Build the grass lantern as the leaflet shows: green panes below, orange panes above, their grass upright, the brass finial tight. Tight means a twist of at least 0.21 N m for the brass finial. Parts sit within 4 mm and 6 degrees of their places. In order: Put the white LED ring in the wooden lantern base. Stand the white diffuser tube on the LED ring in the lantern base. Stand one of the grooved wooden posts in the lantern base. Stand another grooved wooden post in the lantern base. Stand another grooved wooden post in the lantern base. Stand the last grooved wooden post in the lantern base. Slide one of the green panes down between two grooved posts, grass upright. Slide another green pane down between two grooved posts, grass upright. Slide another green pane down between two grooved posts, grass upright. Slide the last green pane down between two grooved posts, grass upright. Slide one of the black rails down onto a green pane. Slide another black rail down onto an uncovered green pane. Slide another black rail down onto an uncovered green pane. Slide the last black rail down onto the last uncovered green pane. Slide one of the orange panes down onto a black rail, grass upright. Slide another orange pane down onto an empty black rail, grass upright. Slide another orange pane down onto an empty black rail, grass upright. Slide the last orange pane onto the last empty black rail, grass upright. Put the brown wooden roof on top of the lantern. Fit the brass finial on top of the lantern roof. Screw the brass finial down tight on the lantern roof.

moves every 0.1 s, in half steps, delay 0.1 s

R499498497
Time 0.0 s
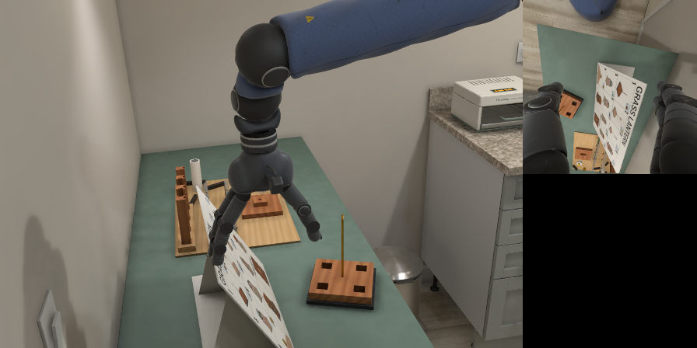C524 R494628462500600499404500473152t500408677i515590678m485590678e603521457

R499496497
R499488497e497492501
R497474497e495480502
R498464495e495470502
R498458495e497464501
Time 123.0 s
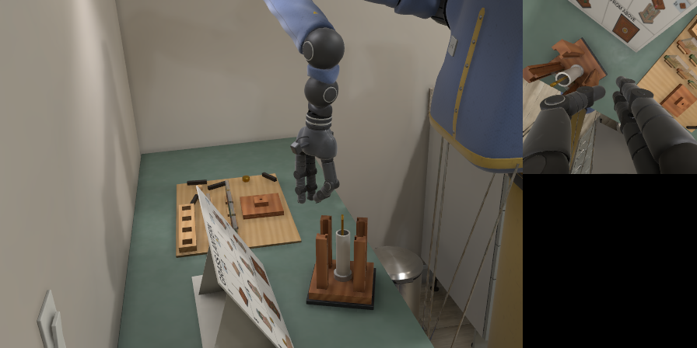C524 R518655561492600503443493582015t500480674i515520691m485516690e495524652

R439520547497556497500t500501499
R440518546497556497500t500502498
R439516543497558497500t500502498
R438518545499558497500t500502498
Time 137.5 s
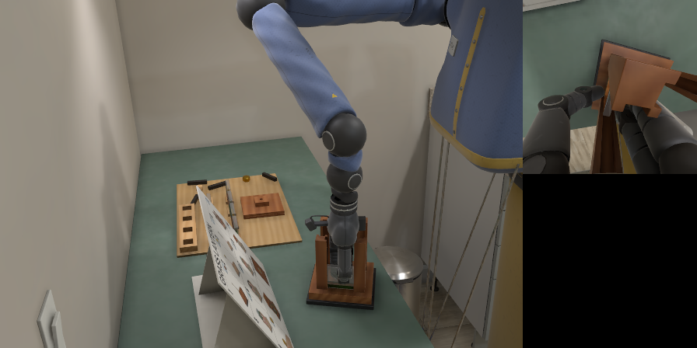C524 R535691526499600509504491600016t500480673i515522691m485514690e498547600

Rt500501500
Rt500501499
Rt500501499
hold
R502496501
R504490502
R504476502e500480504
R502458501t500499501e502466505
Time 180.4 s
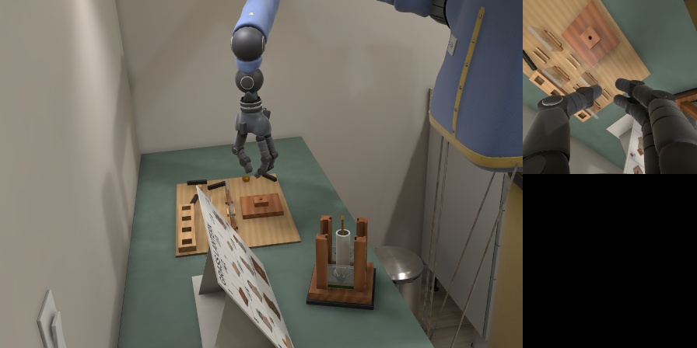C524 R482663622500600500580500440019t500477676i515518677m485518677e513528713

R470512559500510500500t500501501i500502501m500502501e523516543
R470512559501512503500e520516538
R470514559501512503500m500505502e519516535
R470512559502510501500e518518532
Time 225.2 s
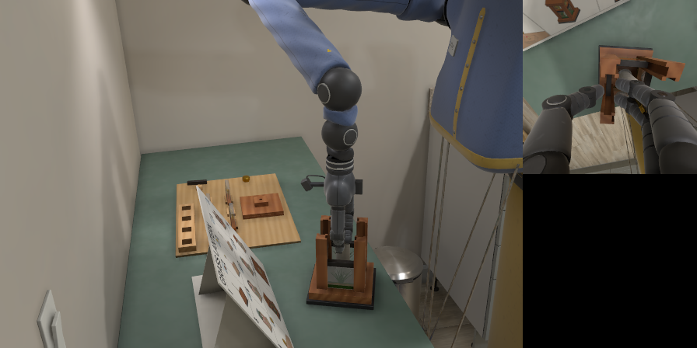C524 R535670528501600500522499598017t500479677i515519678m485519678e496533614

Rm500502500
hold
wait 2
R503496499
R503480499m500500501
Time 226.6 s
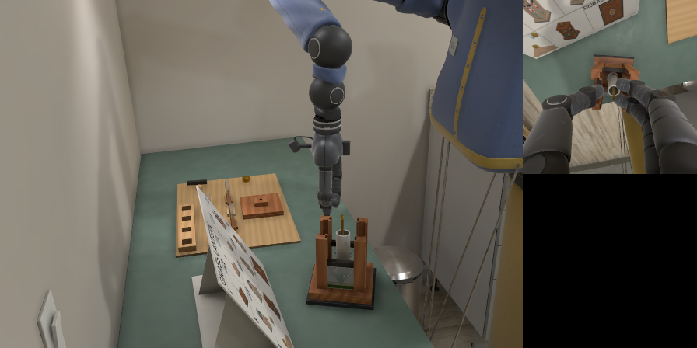C524 R525651543500600500520500598019t500478677i515519678m485520678e496517640

R437522603503496499500
R437524601502494501500
R438524599502494501500
R437526601501494503500e513514600
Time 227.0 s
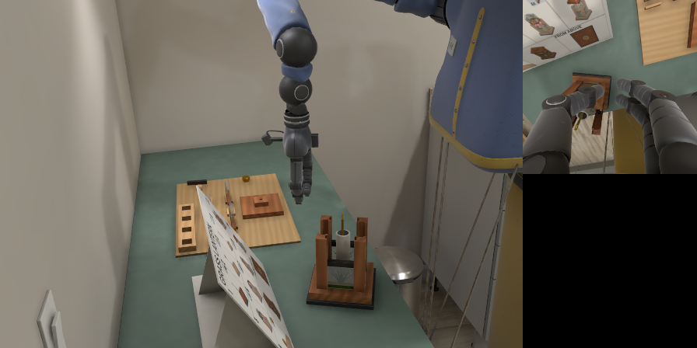C524 R508657570501600500516500599020t500478677i515520678m485521678e497520664

R437526601501494503500e517510600
R437526601502496501500e520512598
R436526600502496501500e522516593
R436526600502494501500e524518589
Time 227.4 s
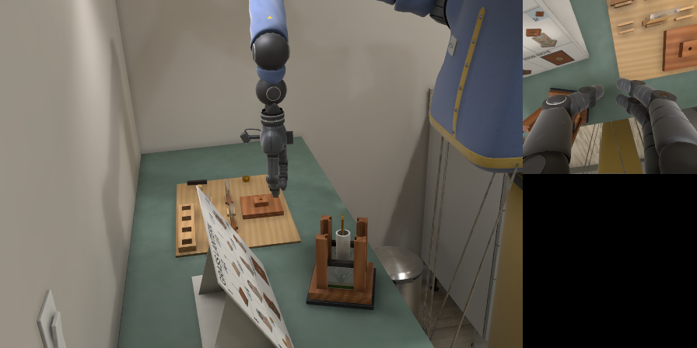C524 R493663593501600500512500599020t500478677i515520678m485521678e502522686

R437526603502494501500e526518584
R435524602501494503500e528516576
R436524600501494503500e529538583
R437524601501494503500e530554586
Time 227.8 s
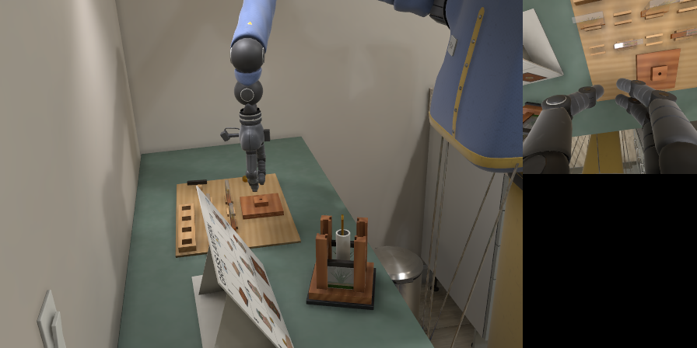C524 R480669614501600500507500600020t500478677i515520678m485521678e508527705

R437526603502496501500
R436526600502496501500e528536561
R436526600501494503500e531550564
R437526601501494503500
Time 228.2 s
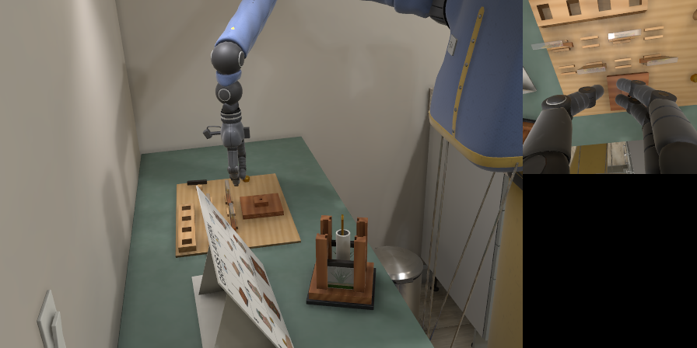C524 R465675637501600500503500600020t500478677i515520678m485521678e515537720

R437524601501494503500
R437526601502494501500
R436524600502496501500e516540529
R436524600501496503500e512546523
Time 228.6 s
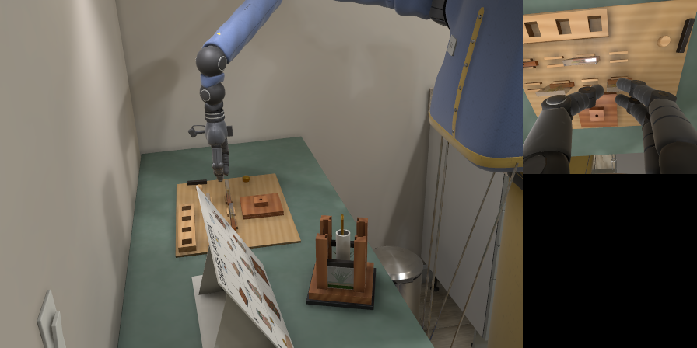C524 R451681661501600500499500600020t500478677i515520678m485521678e519543727

R437528603501496503500
R436526600501496503500
R439528598502496501500
R447528586
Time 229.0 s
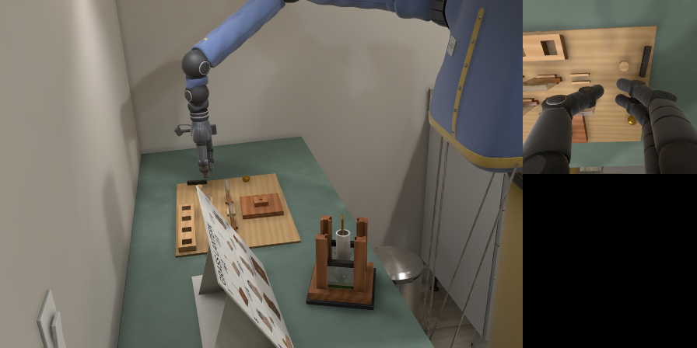C524 R434689687501600499495501600020t500478677i515520678m485521678e520549729

R457526568
R472522542503500503500
R487516518
R498508504
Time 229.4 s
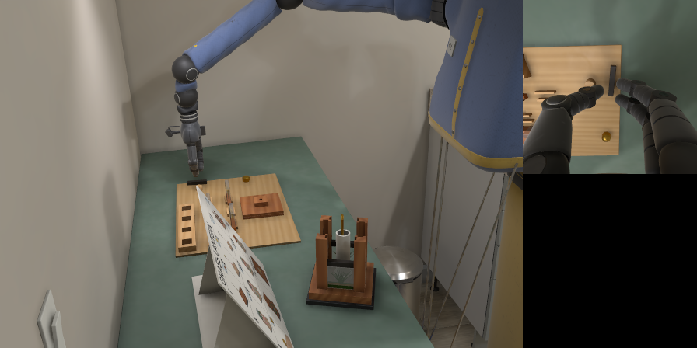C524 R427695698501600500495500600020t500478677i515520678m485521678e518553727

hold
hold
hold
hold
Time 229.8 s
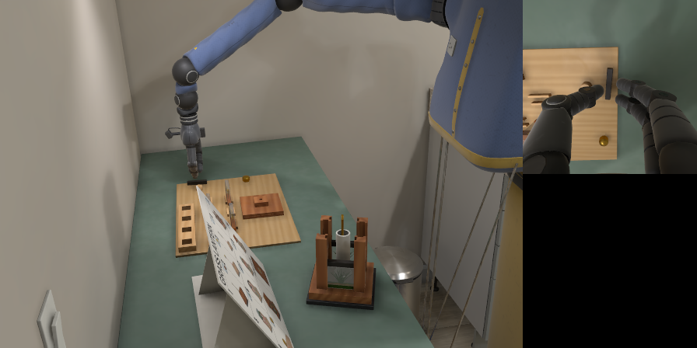C524 R427695698500600500495500600020t500478677i515520678m485521678e518554727

hold
hold
R502496496
hold
hold
R503496497
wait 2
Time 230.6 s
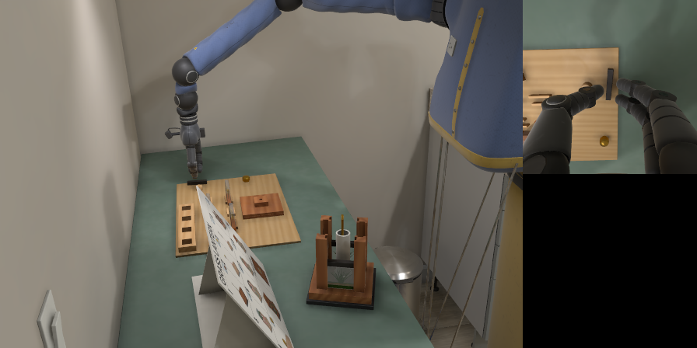C524 R427695698500600500495500600020t500478677i515520678m485521678e518554727

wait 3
R503504499
R505514498500502500500
R505526498
R503532497500502500500
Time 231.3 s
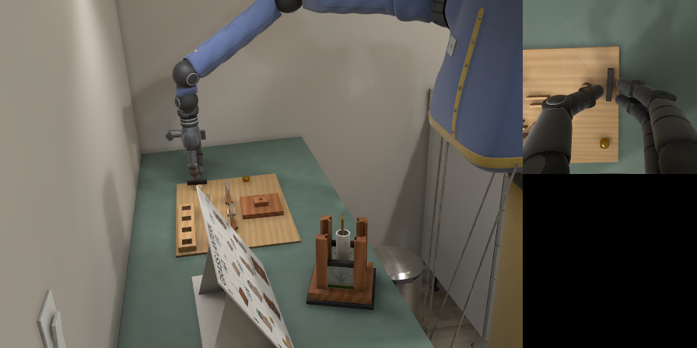C524 R428699698500600500496500600020t500478677i515520678m485521678e518556726

R503528497
R503516497
hold
hold
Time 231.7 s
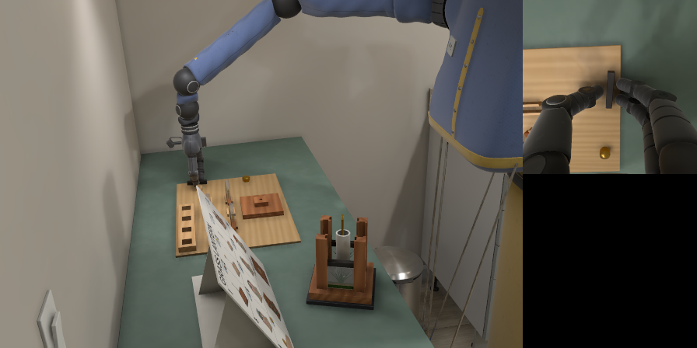C524 R428704698501600500496500600019t500478677i515520678m485521678e517559726

hold
hold
Rt500504500i500496500m500495500
Rt500505500i500495500
Rt500505500i500495500m500494500
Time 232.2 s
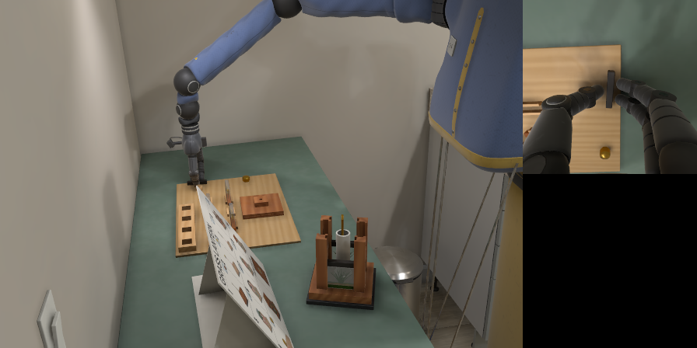C524 R428704698501600500496500600016t500480677i515519678m485519678e517559726

Rt500505500i500495500m500494500
Rt500505500i500495500m500494500
Rt500501499i500499499m500498499
R503498499t500506497i500496498m500495497
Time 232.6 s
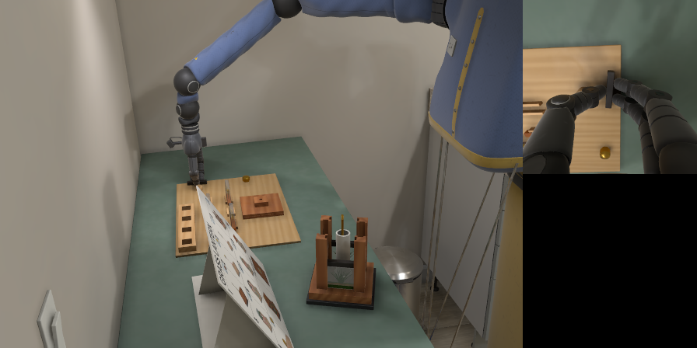C524 R428704698500600500496500600009t500484677i515515679m485515679e517559726

Rt500512494i500492496m500491495
Rt500515493i500489495m500489495
Rt500514494i500489496
hold
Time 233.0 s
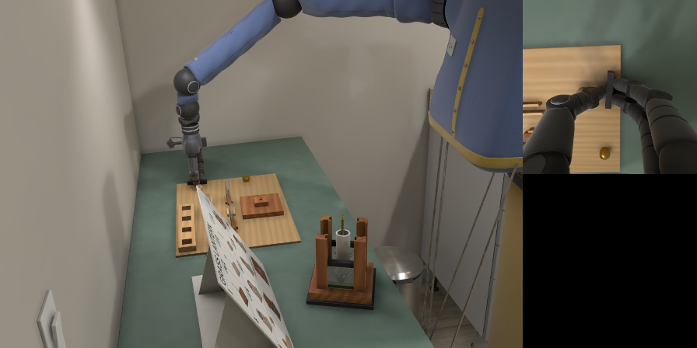C524 R428704698501600500496500600007t500485676i515514677m485514678e517559726

hold
R503478497
R509460491
R521436472
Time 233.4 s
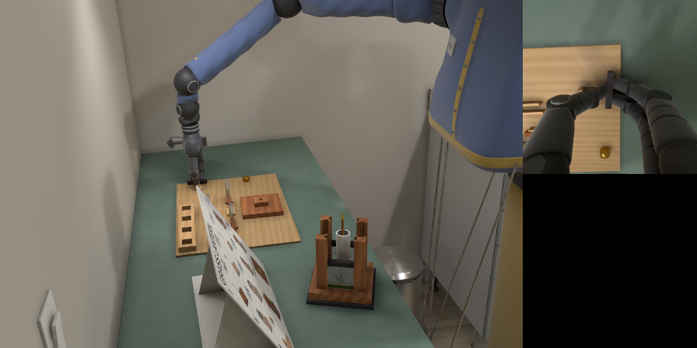C524 R428701698500600500496500600007t500485676i515514678m485514678e518557727

R538422449499496502500e513454515
R556426429499490502500
R567440414500486500500
R570456406498482499500
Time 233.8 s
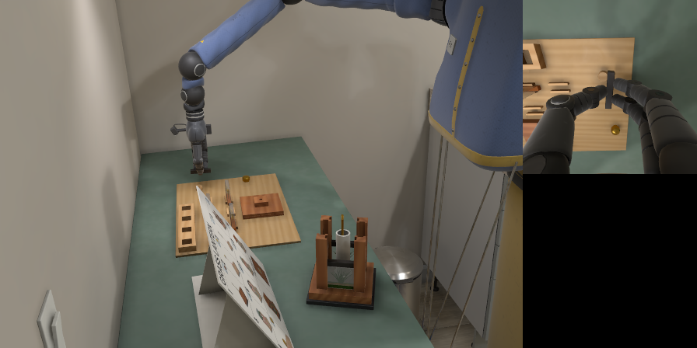C524 R437687685498600500491500600007t500485676i515514678m485514678e523546732

R571462405498476499500
R574468404499474502500
R574470402499474502500e494480489
R577472401498474499500
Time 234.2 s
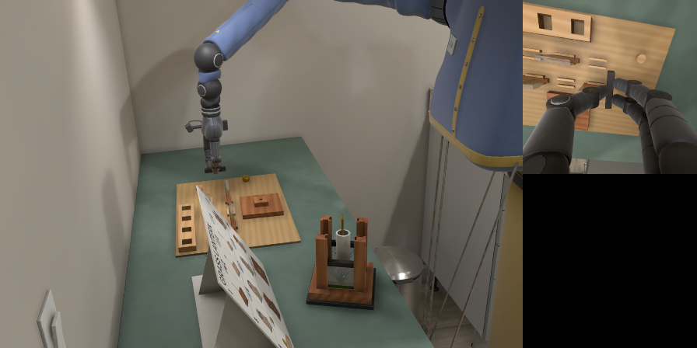C524 R453679664496600500474499597007t500485676i515514678m485514678e523541732

R575472400498474499500
R575472400497474501500
R574474402499474502500e480486471
R574472402499474502500e475482463
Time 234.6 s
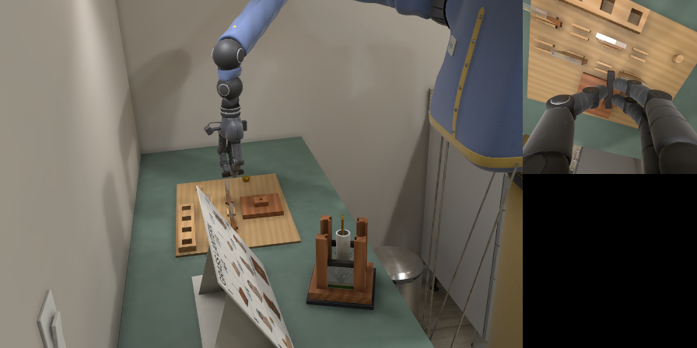C524 R469673643495600498455499589007t500485676i515514678m485514678e520537726

R574472402499474502500e473484457
R574472402499474502500e471486452
R575472404499474502500e470484445
R575472404500474500500
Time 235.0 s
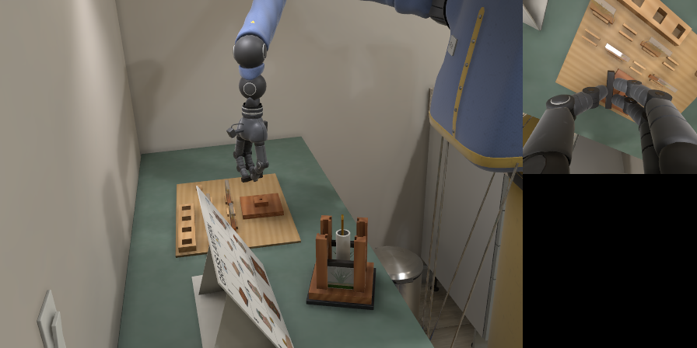C524 R485668621493600497438498578007t500485676i515514678m485514678e513532714

R576472403500474500500
R574472402499474502500
R574474402499474502500e466482415
R574474402501474503500
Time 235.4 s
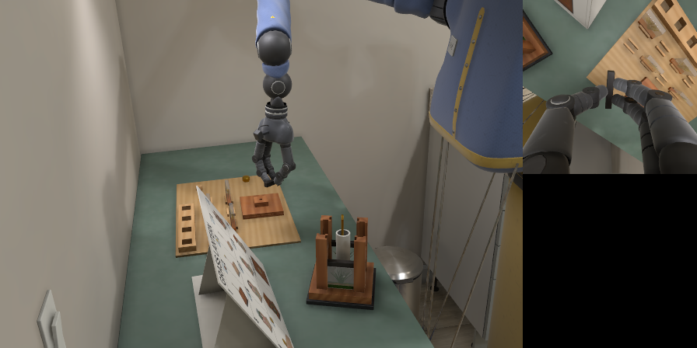C524 R501662600492600496424496564007t500485676i515514678m485514678e504527696

R574472402501474503500
R575472404501476503500
R575472404501474503500e478480392
R574474404501474503500e483478385
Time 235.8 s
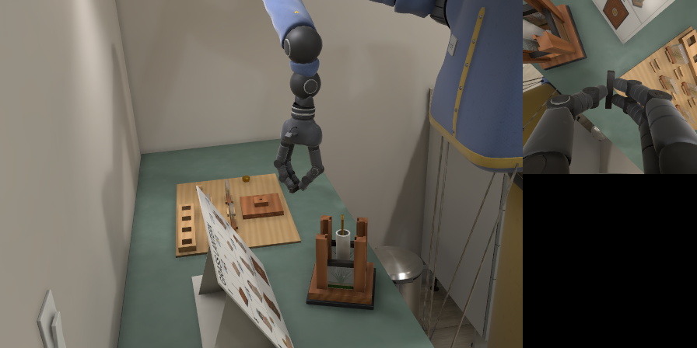C524 R517657578490599496413493548007t500485676i515514678m485514678e497522669

R575474404501474503500e489478386
R576476403501476503500e495484379
R574482402501478503500e500488377
R574492402499482502500e505496375
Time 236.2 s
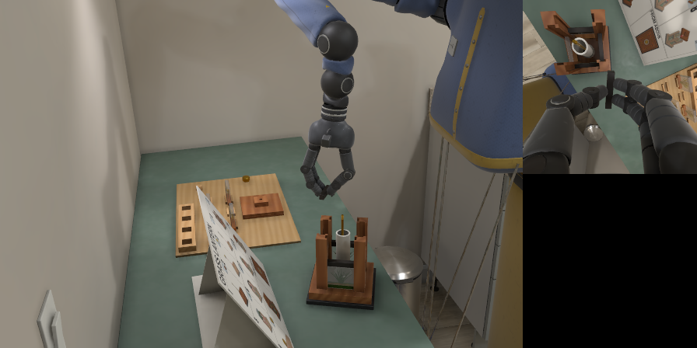C524 R534651557488599495405490530007t500485676i515514678m485514678e496517639

R573504405499488502500
R559526426500494500500
R542544449
R520542474498498499500
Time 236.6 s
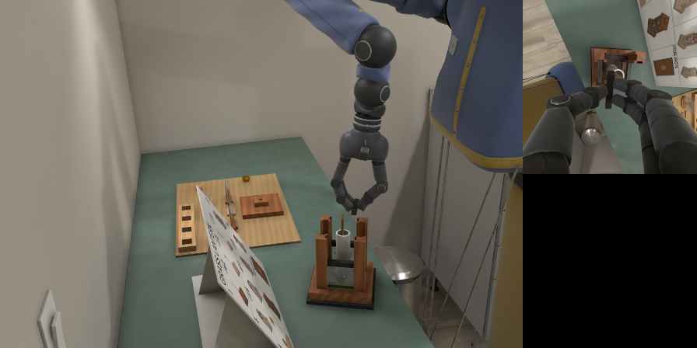C524 R547655538487599495403489523007t500485676i515514678m485514678e498522615

R508528492
R502512501
R504504502
hold
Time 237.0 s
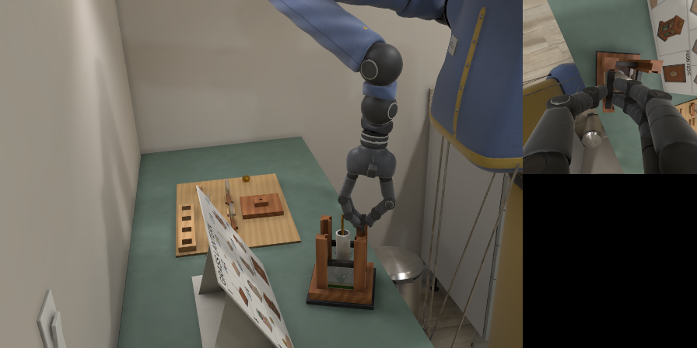C524 R549661536488599494403489522007t500485676i515514678m485514678e497526613

R503498497
hold
hold
R501498498
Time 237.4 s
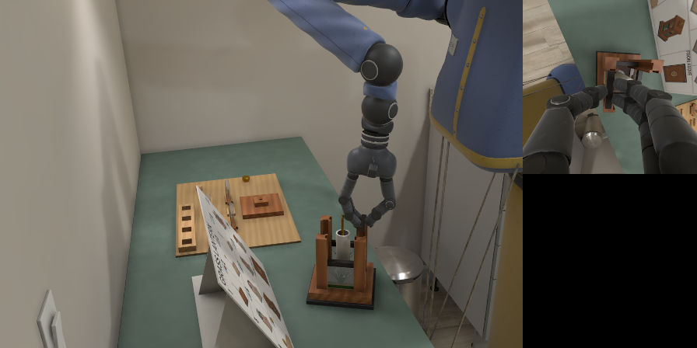C524 R549661536488599494403489522007t500485676i515514678m485514678e497526613

hold
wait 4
R503500499
hold
hold
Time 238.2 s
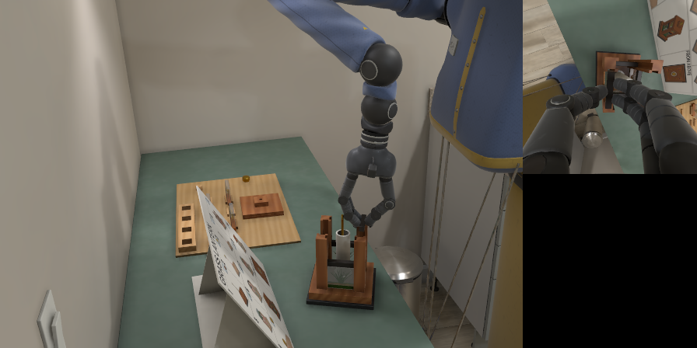C524 R549661536488599494403489522007t500485676i515514678m485514678e497526613

hold
R502500496
R500502496500498500500
R498502495
R499502497
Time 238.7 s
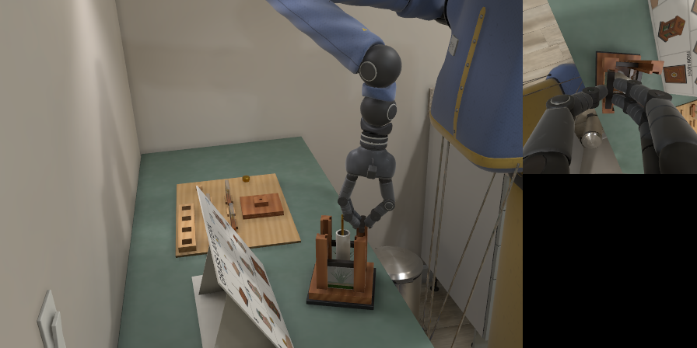C524 R548662536488599494403489521007t500485676i515514678m485514678e497527613

R503504499
R503506499
R503504499
R504502502
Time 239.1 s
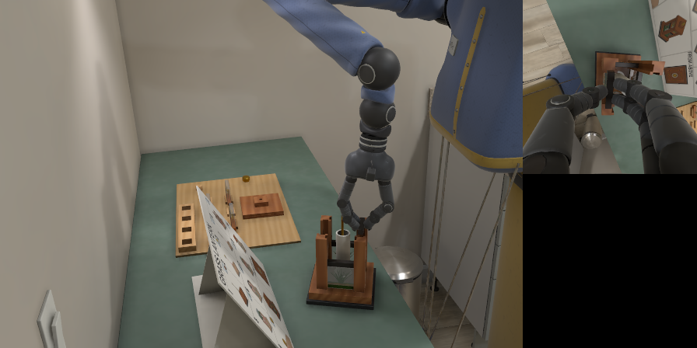C524 R548663536488599493403489521007t500485676i515514678m485514678e497528613

R504502502504500502500t500513495i500489495m500490496
R503504499507500499500
R502504495510500498500
R501504492512500499500
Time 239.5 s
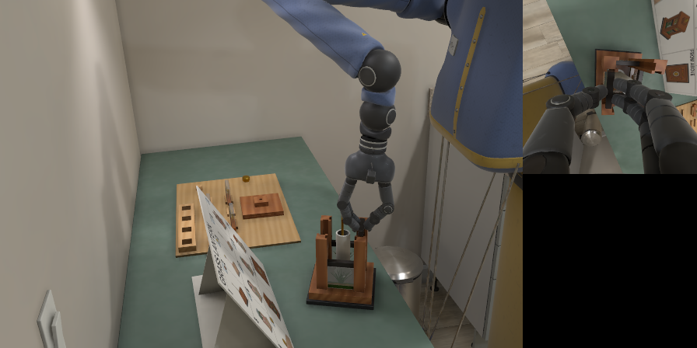C524 R548664536489599498403489521007t500485676i515514677m485514678e497528610

R501502492509500500500
R503500497504500500500
R503498499
hold
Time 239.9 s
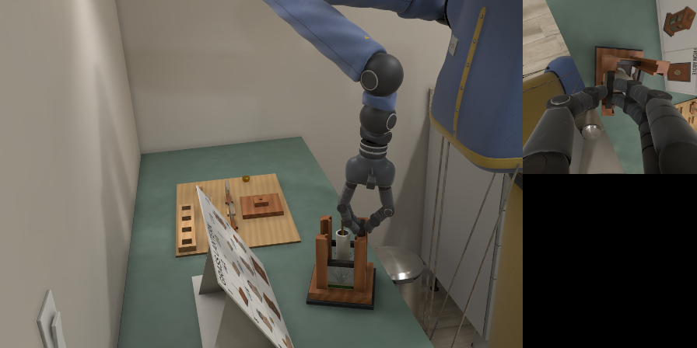C524 R548665536489599502403489520007t500485676i515514677m485514678e498528607

hold
R501514498501500498500
R501528498501500494500
R503528499
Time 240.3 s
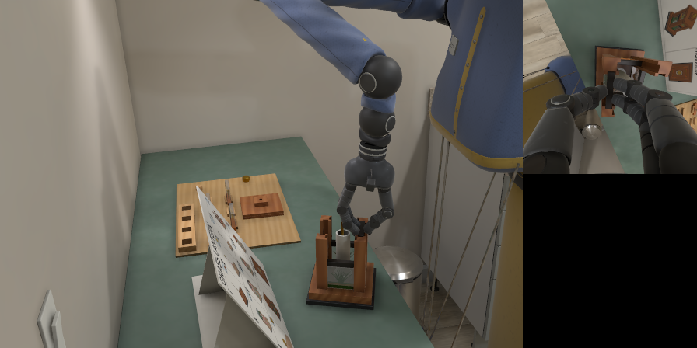C524 R548668536491600502402491520007t500485676i515514677m485514678e497531608

R502520501
R503510499
hold
hold
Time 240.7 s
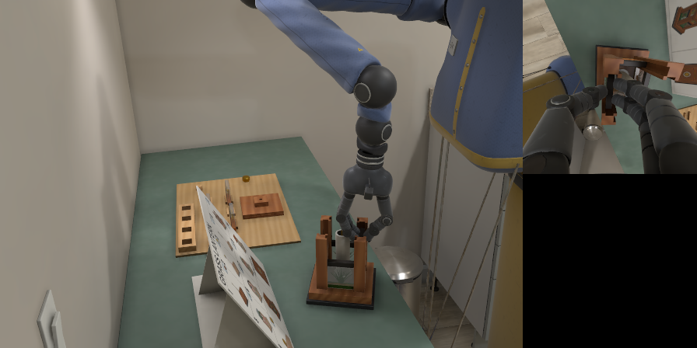C524 R548671536492600502402492520007t500485676i515514677m485514678e497534608

hold
Rt500510496i500492497m500493497
Rt500503499i500497499m500497499
Rt500499500i500501500m500501500
Rt500498500i500502500m500502500
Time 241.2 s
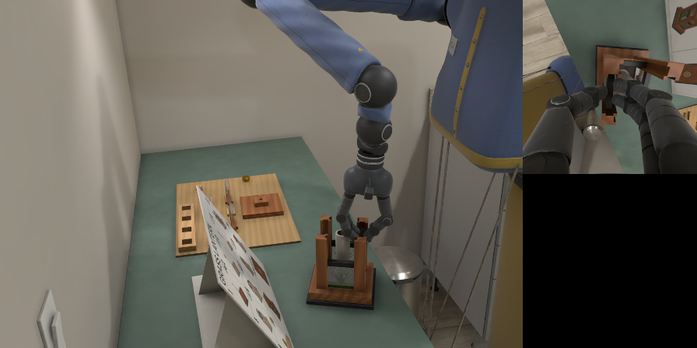C524 R548671536492600502402492520008t500484676i515515678m485514678e497534608

Rt500497500i500503500m500503500
Rt500496500i500504500m500504500
Ri500503500
hold
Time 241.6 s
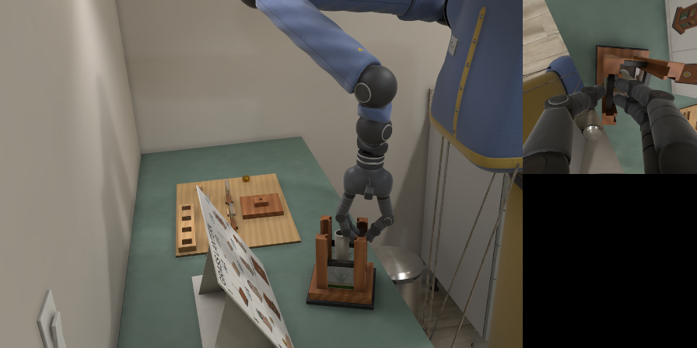C524 R548671536492600502402492520015t500480676i515518678m485518678e497534608

hold
hold
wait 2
R501494498
R501480498e500482509
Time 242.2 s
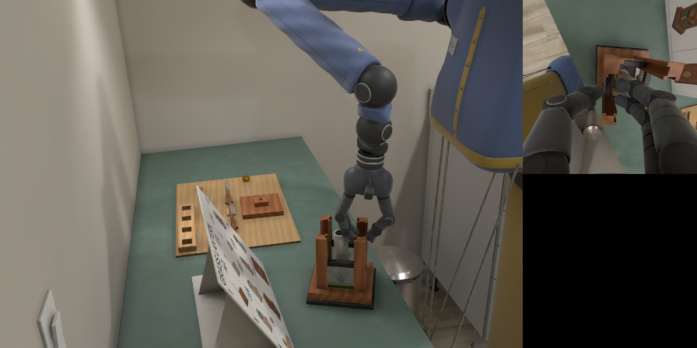C524 R548671536492600502402492520018t500479676i515519678m485519678e497533608

R503460499e503466512
R503434499e507446518
R499418502e506440531
R481430518500504500500m500501500e500450555
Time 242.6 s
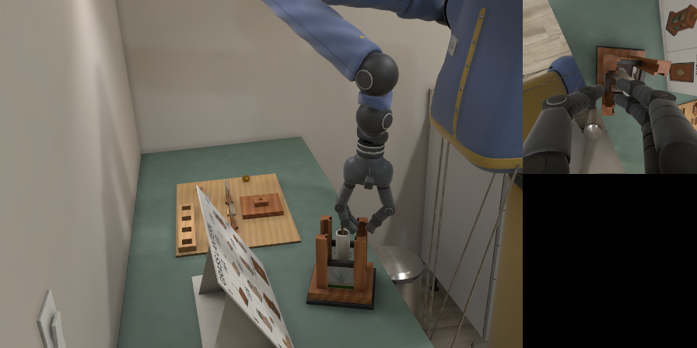C524 R548657536492600502402492520018t500479676i515519678m485519678e499522611

R461456539500510500500i500501500
R442482557498530499500t500499500
R433502567496548498500
R437512564496558498500
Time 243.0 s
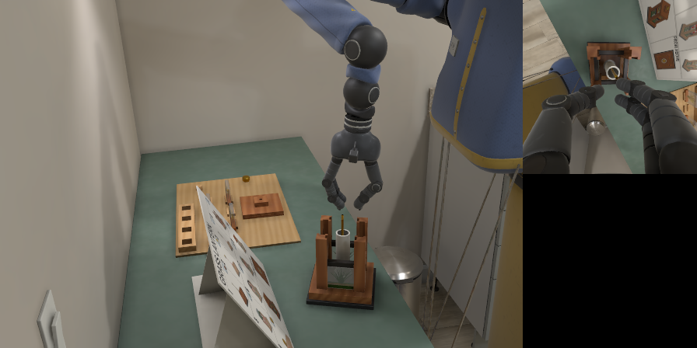C524 R536653548493600501409493541019t500478676i515520678m485520678e496519631

R444516556496562500500
R449518552496564500500
R449520550496564498500e495524585
R449520552496564498500
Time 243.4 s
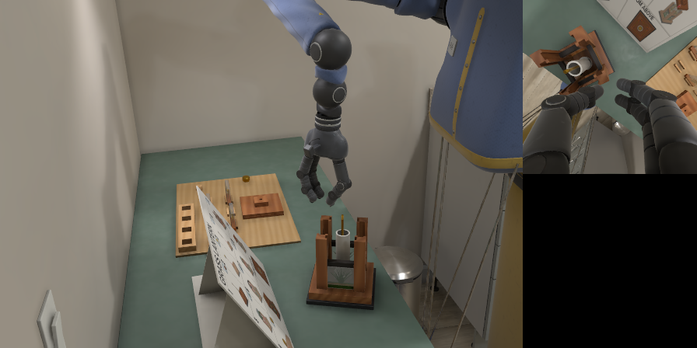C524 R525656559494600501435495576020t500478676i515520678m485520678e494525651

R448522553497564501500
R448522553497564501500
R447522551498562499500
R447522551498562499500
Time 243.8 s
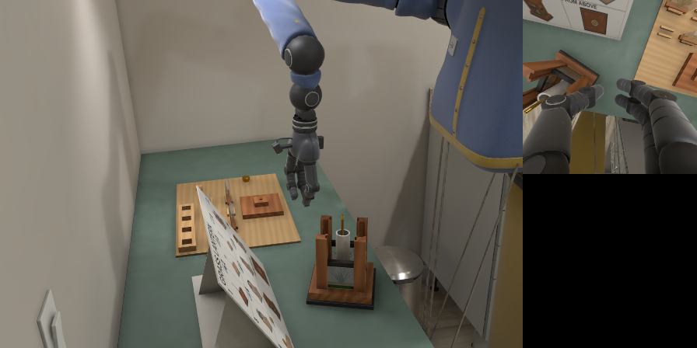C524 R512661572496600501479498598020t500478676i515520678m485520678e495532667

R447522551497564501500e510526572
R448520553497564501500e512526571
R448520553498562499500e514526567
R449522552498562499500e515526566
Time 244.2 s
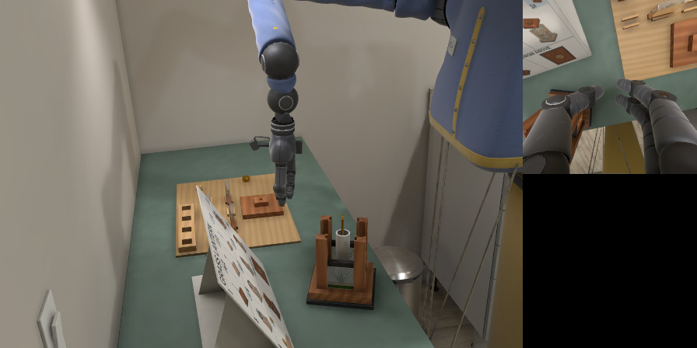C524 R500667584497600501528500596020t500478676i515520678m485520678e497537682

R447522551498564499500
R449520552498564499500
R449522552498564499500
R447522551500562500500
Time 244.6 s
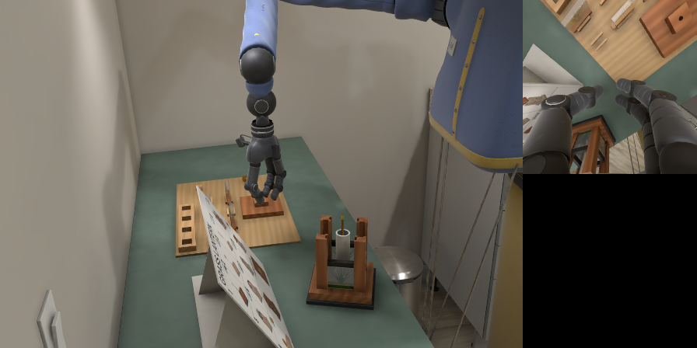C524 R488672596499600500571501571020t500478676i515520678m485520678e501544695

R446522553500562500500e515524544
R444526558500562500500e517528545
R438528560500558500500e517530540
R440532561500542500500e515528535
